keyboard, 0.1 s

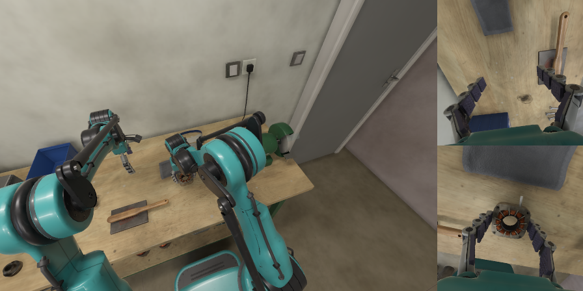R -166 767 447, 0 100 0, 93 0 37, 75. L -401 662 466, 0 100 0, 40 0 -92, 110. Camera 837, 0 76 65, 100 0 0

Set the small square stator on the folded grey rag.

R> a9 w20 q1 x10
